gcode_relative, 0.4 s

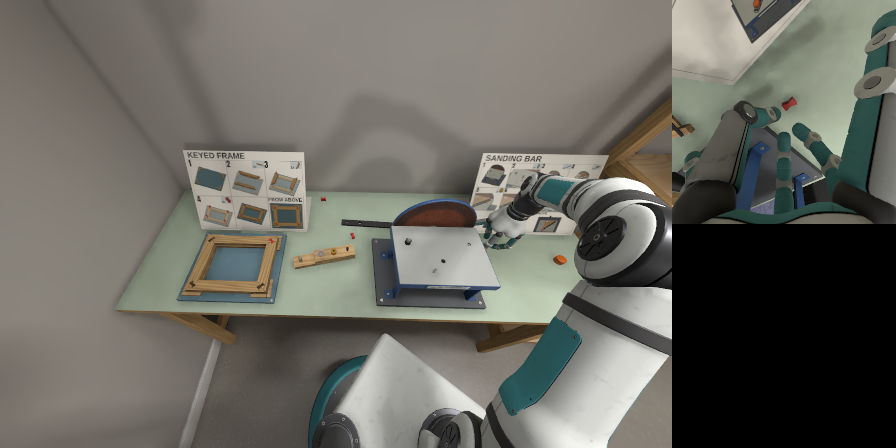R 665 79 71, 0 1 -100, -86 -52 0, 22, tips 0 -20 147, 113 -37 129, 11 15 147, -11 16 147, -113 -37 129. Base. Camera 1 233 735, 47 37 -80, 62 -78 0

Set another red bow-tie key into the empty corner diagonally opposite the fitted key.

G91 G1 X1.2 Y-8.7 Z-27.5 A0.0 B0.0 C0.0 S22.5
